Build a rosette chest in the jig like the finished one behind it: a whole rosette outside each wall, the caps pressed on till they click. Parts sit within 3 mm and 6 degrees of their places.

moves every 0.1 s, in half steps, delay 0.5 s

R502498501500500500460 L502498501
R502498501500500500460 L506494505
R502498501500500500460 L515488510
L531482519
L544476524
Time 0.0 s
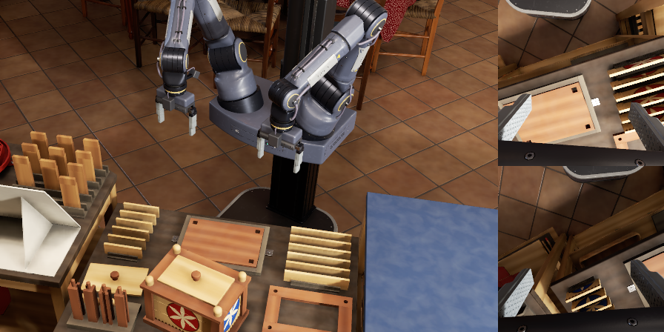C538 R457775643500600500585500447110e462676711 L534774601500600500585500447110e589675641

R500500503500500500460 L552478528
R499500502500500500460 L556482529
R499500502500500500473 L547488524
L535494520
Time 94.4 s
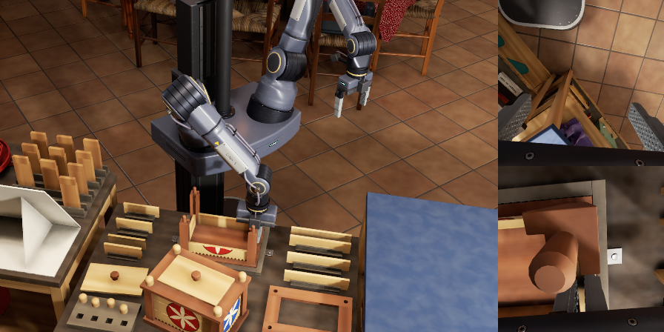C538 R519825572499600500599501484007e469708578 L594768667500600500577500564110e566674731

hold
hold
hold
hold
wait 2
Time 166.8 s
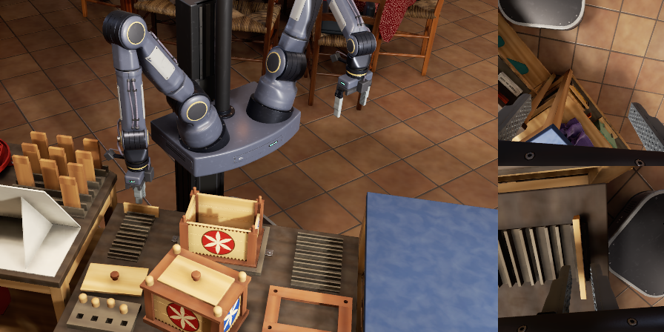C538 R431818607501600500516500599021e428683622 L594768667500600500577500564110e566674731

R508524506501502498500e533522432
R506524505e554528418
R496518499500500503500e559526424
R494514498e545524446
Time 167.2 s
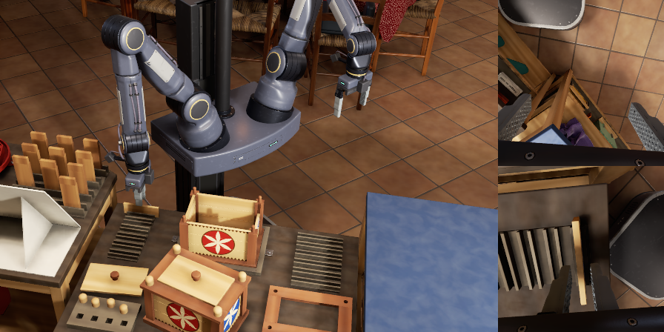C538 R431823606500600500516500599021e427687613 L594768667500600500577500564110e566674731

R494510501e521518470
R496506502499500502500e507508488
Re501502498
hold
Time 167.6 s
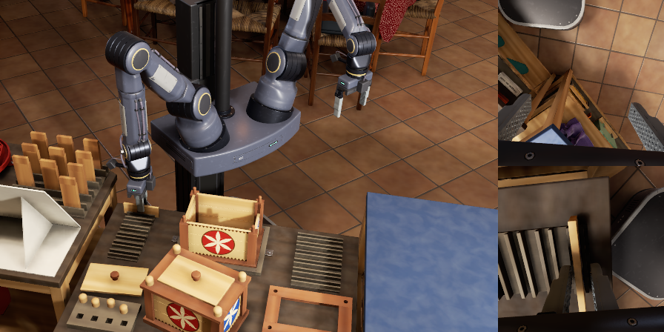C538 R432828607501600500517500599021e437692598 L594768667500600500577500564110e566674731

R500498503500500500479
hold
hold
hold
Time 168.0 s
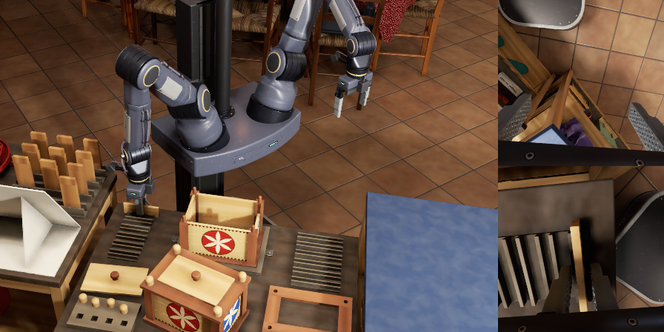C538 R431830606500600500516500599021e439695594 L594768667500600500577500564110e566674731

hold
hold
hold
hold
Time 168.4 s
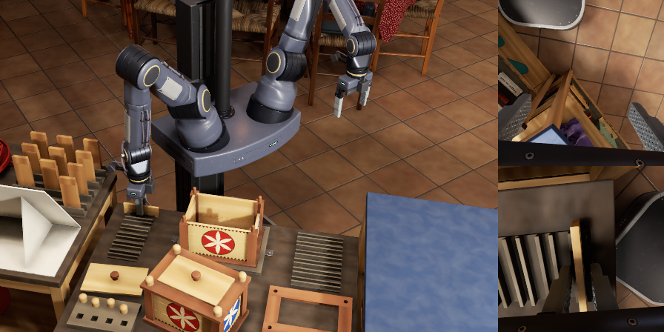C538 R431830607500600500516500599014e439695594 L594768667500600500577500564110e566674731

R502482501501500498500
R500466500500500500500e476458560
R496460499e516460541
R502464501e555470510
R504462501e563472511
R503462500500502500500
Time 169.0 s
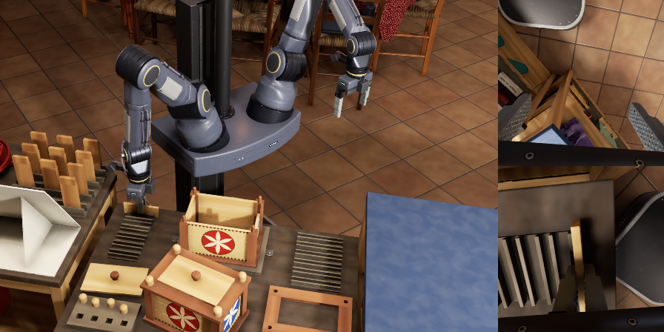C538 R431830607500600500516500599007e437693597 L594768667500600500577500564110e566674731

R502464501
R502464501
R507462501500504500500
R512460497500508500500
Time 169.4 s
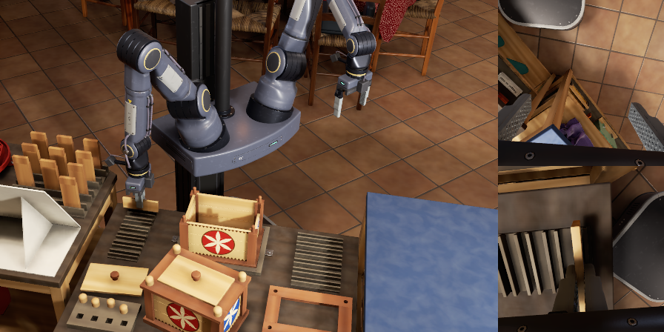C538 R431822606500600500516500599007e445685603 L594768667500600500577500564110e566674731

R517460495500508500500
R517458495501508498500e573484524
R517458495500508500500e589494513
R527454488500514500500
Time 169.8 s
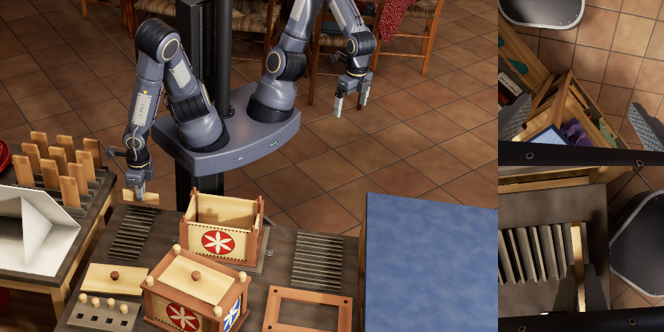C538 R432814606500600500517500599007e454680609 L594768667500600500577500564110e566674731

R552442479500528500500
R575436469500540500500
R595442463499546502500
R602456460500550500500e653564564
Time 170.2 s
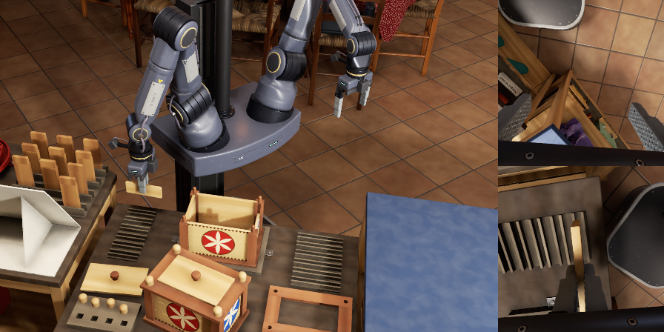C538 R435806605500600500523500597007e469676614 L594768667500600500577500564110e566674731

R605470460500554497500
R606478458500556497500
R609484458500556497500
R609486458500556497500
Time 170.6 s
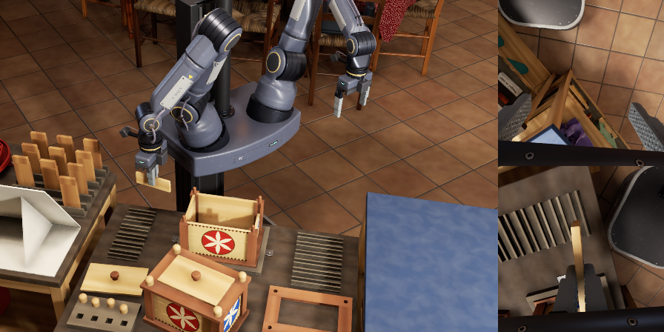C538 R447794600499600500544500590007e506683622 L594768667500600500577500564110e567674731

R608486460500556497500
R608486460500556497500
R609488458501556498500
R607490457501556498500e536564516
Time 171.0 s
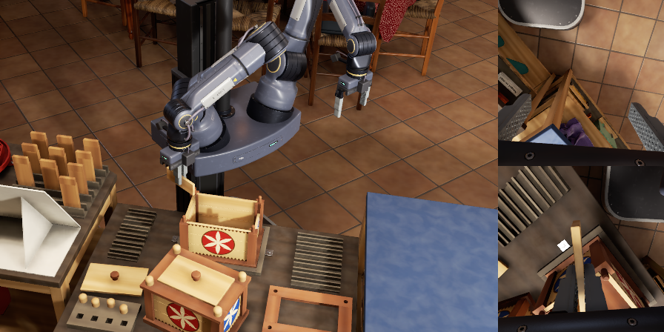C538 R469787591499600500575501567007e529698636 L594768667500600500577500564110e566674731

R606496456500556497500e532564507
R596506461500552497500e523554500
R579518468500542497500
R557528476501532498500
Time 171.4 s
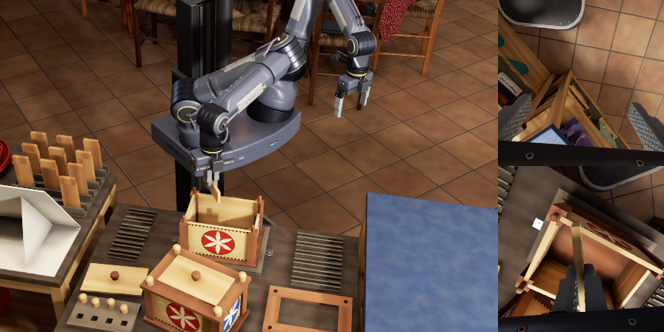C538 R492784583499600500595501532007e539712645 L594768667500600500577500564110e566674731

R528532487
R507528495500506497500
R498516499
hold
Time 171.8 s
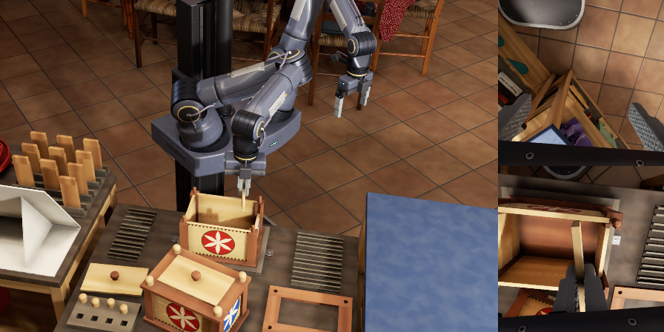C538 R514784575499600500600501495007e545724647 L594768667500600500577500564110e566674731

hold
hold
hold
R498500499
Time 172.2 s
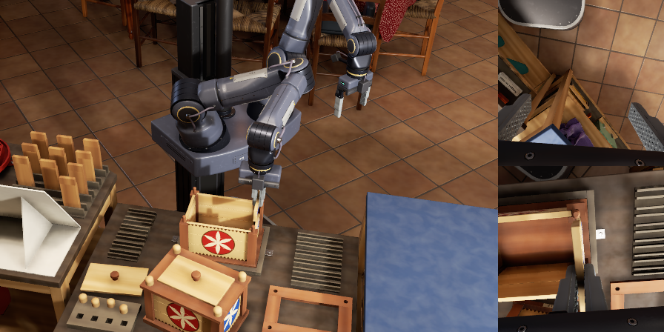C538 R520789572500600500599500484007e546727646 L594768667500600500577500564110e566674731

R497500498
hold
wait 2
R499508502
R498518503
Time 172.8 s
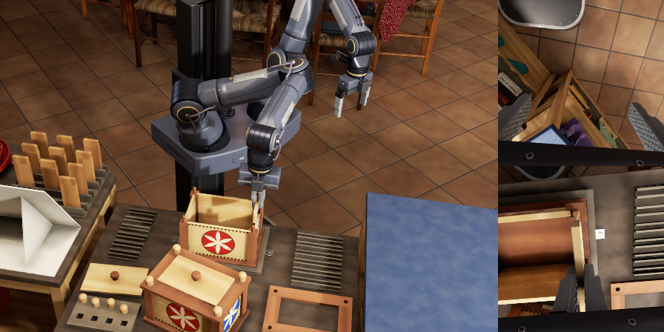C538 R520790572500600500599500484007e546727645 L594768667500600500577500564110e566674731

R496526502
R496528502
R497520500
R498512499
hold
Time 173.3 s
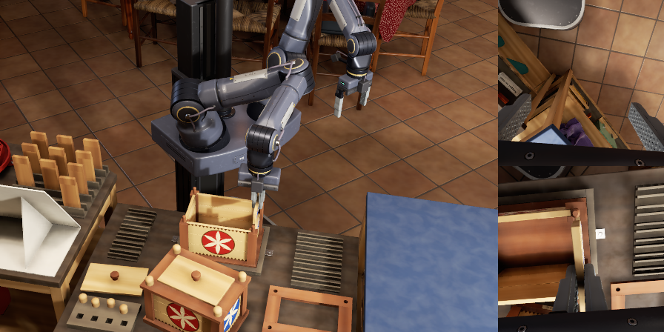C538 R520792572500600500599500484007e546728645 L594768667500600500577500564110e566674731

R499500502
hold
hold
R497514500e504514495
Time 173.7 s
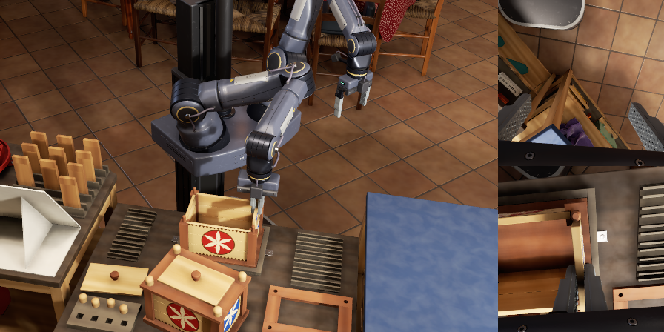C538 R519796572500600500599500484007e547729645 L594768667500600500577500564110e566674731

R497528500e507522495
R497538500
R497538500
R497530500
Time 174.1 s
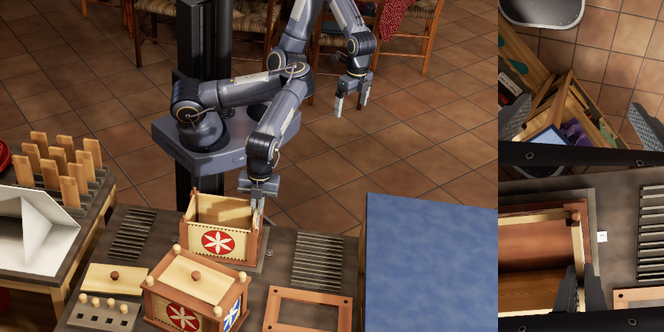C538 R520796572500600500599500484007e547730645 L594768667500600500577500564110e566674731

R499518502500500500500
hold
hold
hold
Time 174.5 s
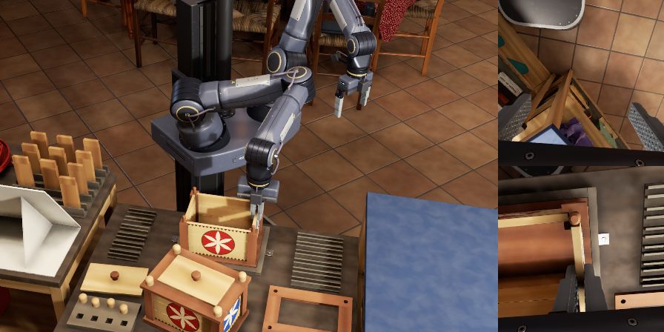C538 R519804572500600500599500484007e548734644 L594768667500600500577500564110e566673731

R498500499500500500514
hold
hold
hold
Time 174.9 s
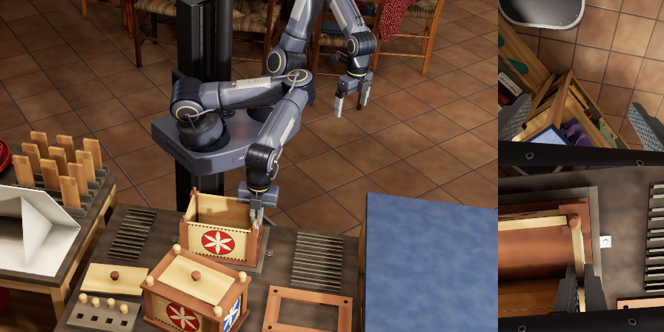C538 R519806572500600500599500484007e548735644 L594768667500600500577500564110e566673731

hold
hold
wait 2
R499482502
R499462502
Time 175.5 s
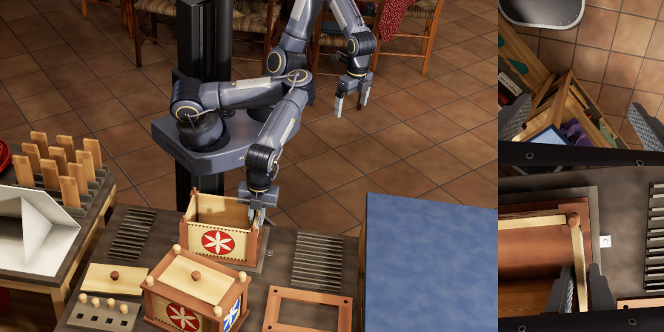C538 R520806572500600500599500484021e548735643 L594768667500600500577500564110e566673731

R499438502e492472507
R498422496500500500537e490466503
R504428472e489468481
R512450443e490480451
R519482414e492508423
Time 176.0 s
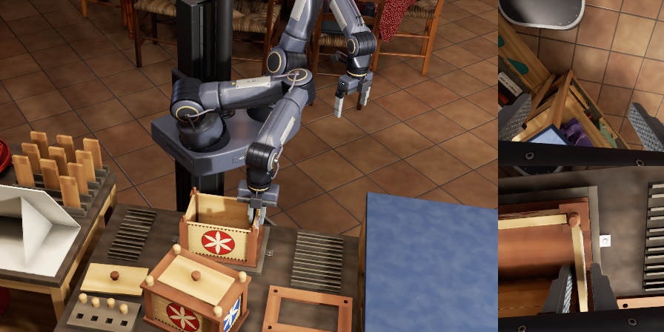C538 R520803572500600500599500484021e548733644 L594768667500600500577500564110e566673731

R521506395498502499500e505592400
R517520414498500499500e507658404
R511524453501496498500
R504512488501496498500
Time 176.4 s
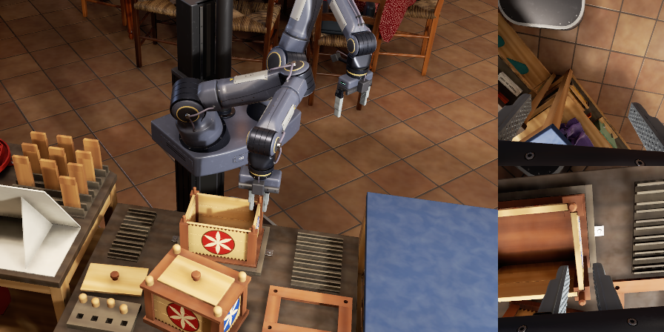C538 R521789567500600500599500484041e546727640 L594768667500600500577500564110e566674731

R500500500
hold
hold
hold
